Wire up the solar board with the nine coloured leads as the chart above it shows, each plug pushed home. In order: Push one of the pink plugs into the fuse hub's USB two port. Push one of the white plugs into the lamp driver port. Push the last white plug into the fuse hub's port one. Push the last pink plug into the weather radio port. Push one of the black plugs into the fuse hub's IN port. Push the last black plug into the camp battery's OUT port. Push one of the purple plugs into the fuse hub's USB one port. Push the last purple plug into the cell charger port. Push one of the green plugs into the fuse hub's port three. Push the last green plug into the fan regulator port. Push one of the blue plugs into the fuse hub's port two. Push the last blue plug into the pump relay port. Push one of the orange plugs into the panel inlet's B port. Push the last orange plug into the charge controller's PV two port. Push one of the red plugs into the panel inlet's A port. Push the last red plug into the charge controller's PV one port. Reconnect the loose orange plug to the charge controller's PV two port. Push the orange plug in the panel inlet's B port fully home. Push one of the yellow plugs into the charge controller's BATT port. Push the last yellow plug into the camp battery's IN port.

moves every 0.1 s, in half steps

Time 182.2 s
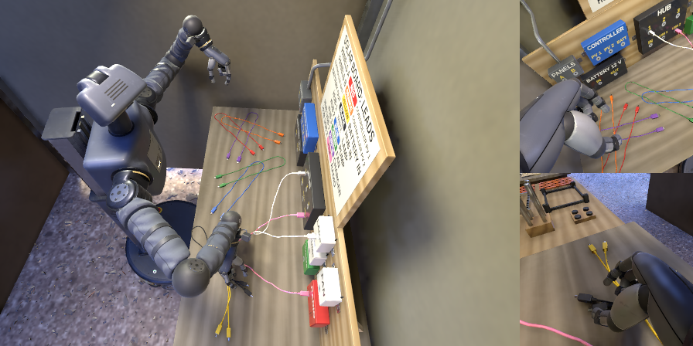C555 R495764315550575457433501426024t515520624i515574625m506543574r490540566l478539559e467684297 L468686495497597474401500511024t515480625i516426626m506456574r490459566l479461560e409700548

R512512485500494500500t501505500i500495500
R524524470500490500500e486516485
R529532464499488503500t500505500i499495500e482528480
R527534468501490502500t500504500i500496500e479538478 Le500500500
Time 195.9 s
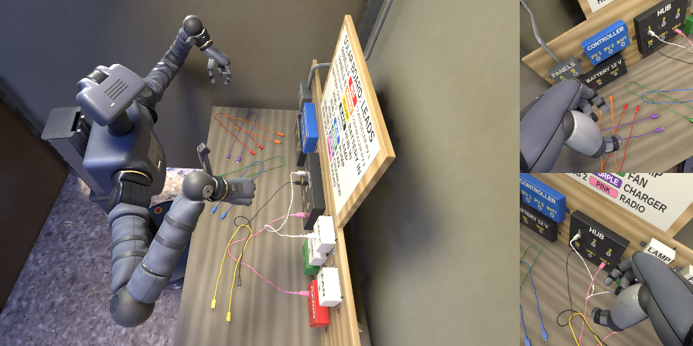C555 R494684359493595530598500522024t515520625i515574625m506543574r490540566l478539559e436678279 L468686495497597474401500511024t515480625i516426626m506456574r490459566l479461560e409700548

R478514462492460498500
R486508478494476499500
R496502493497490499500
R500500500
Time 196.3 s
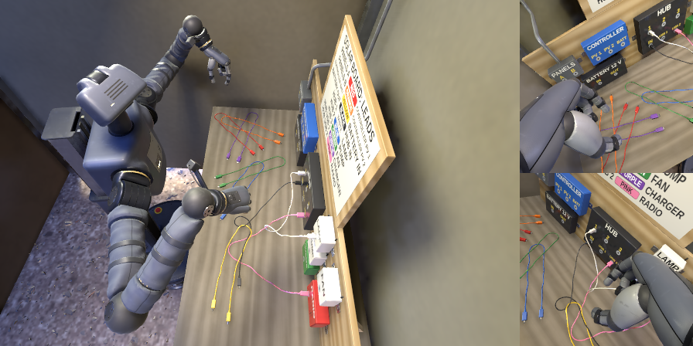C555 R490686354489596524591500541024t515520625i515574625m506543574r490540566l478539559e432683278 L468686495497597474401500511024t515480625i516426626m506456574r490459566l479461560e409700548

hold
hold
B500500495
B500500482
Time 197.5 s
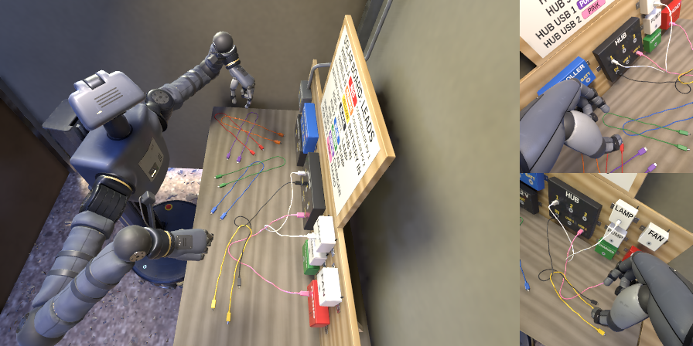C555 R466686321498596526600500508024t515520625i515574625m506543574r490540566l478539559e388683269 L492686462489597477410500544024t515480625i516426626m506456574r490459566l479461560e452700533

R501500502 B500500482
R502500503 L499500503
L499500506
hold
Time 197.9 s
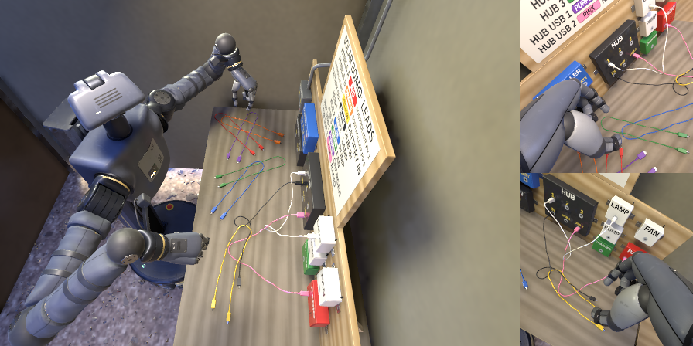C555 R464686320498596526600500506024t515520625i515574625m506543574r490540566l478539559e383683269 L493686460488597477411500545024t515480625i516426626m506456574r490459566l479461560e456700531

hold
hold
L496504472498496501500
L493510442495494503500
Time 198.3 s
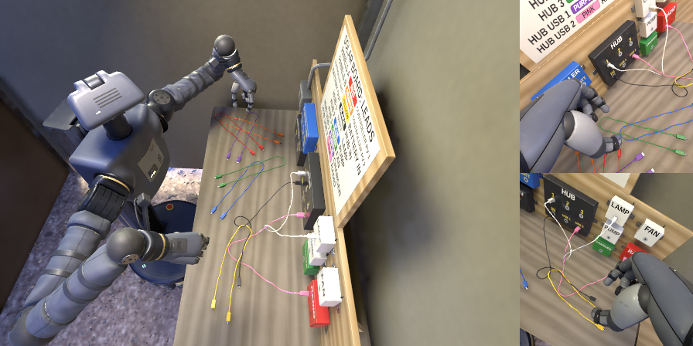C555 R464686320498596526600500507024t515520625i515574625m506543574r490540566l478539559e384683269 L492686458488596476410500544024t515480625i516426626m506456574r490459566l479461560e457700530

L492518410491490504500
L491522387489486505500
L488526374489486505500
L486528373489486505500e568488432
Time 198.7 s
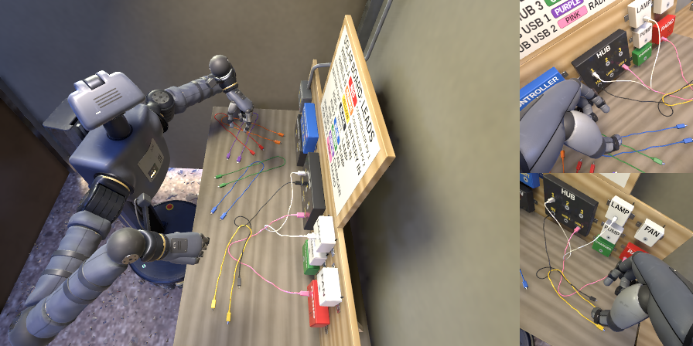C555 R465686320498596526600500507024t515520625i515574625m506543574r490540566l478539559e384683269 L490692432487594467406499535024t515480625i516426626m506456574r490459566l479461560e471701518

L486534376488486503500e560488430
L487540377488486503500
L490548378486486504500
L491554380488484503500
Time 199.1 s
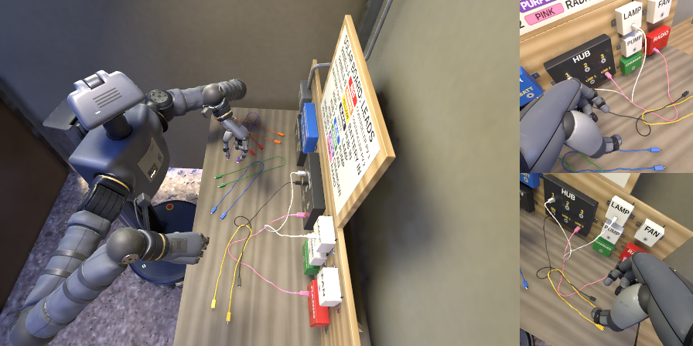C555 R464686320498596526600500507024t515520625i515574625m506543574r490540566l478539559e384683269 L488701405488590458403499525024t515480625i516426626m506456574r490459566l479461560e484701500

L493560383488486503500
L493566387487486502500
L494572392487486502500
L495578393489486502500
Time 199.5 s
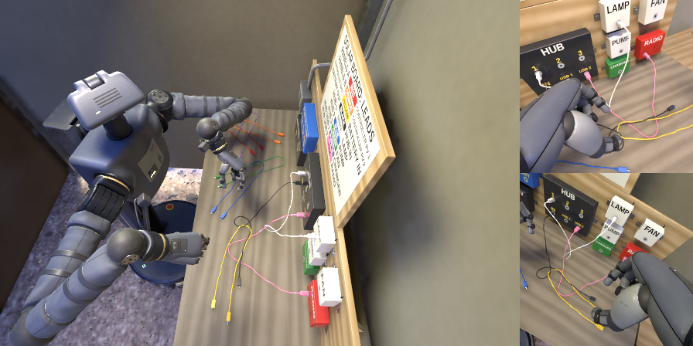C555 R464686320498596526600500507024t515520625i515574625m506543574r490540566l478539559e384683269 L486715381491586450401499515024t515480625i516426626m506456574r490459566l479461560e491708479

L499582396489486502500
L500584397488488500500e493560419
L499586400488488500500e488550422
L501586402490488499500e497514433
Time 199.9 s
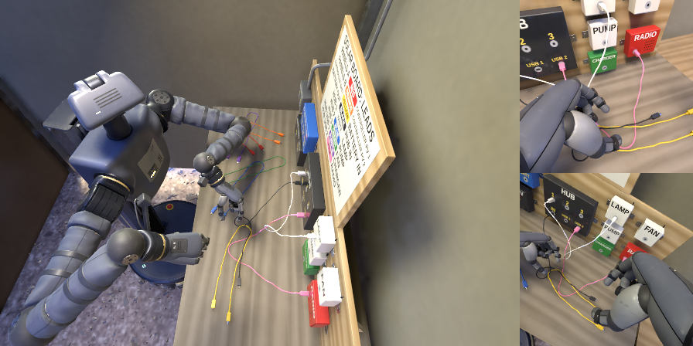C555 R465686320498596526600500507024t515520625i515574625m506543574r490540566l478539559e384683269 L486733358495582443400499507024t515480625i516426626m506456574r490459566l479461560e491719461

L508584409491490501500e498496439
L515580416491492501500
L521576426493494500500
L524574434493496500500e484522458
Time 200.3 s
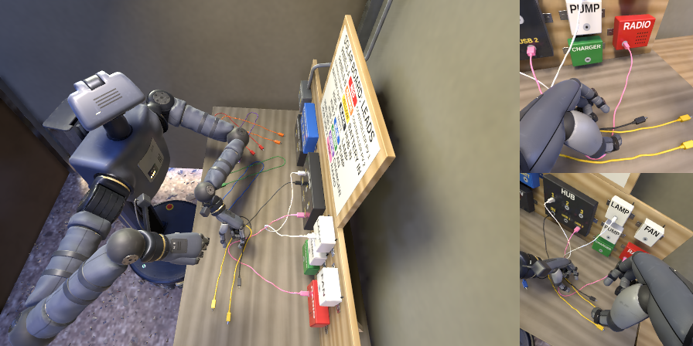C555 R464686320498596526600500507024t515520625i515574625m506543574r490540566l478539559e384683269 L488747342498579438400499503024t515480625i516426626m506456574r490459566l479461560e489722448

L527570439493498500500e489506462
L529566445
L527556454496500501500
L520544465
